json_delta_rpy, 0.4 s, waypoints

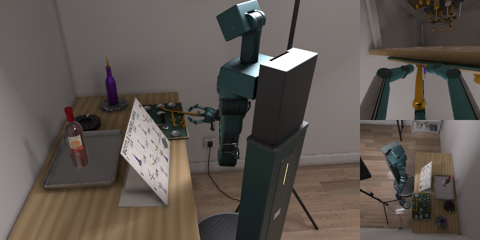R 524 -232 19, 92 37 -16, -25 82 51, 31, tips 0 -24 152, 21 12 152, -21 12 152. Base. Camera -511 856 901, 61 -59 -52, -70 -71 -2

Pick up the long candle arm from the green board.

{"arm": {"position": {"x": -4.9, "y": -1.7, "z": 0.2}, "rotation": {"roll": -16.5, "pitch": -6.7, "yaw": 3.5}, "grip": 0.17, "thumb": {"thumb_x": 0.0, "thumb_y": 3.5, "thumb_z": -1.0}, "index": {"index_x": -3.5, "index_y": -2.5, "index_z": -1.5}, "middle": {"middle_x": 4.0, "middle_y": -2.5, "middle_z": -1.5}}}
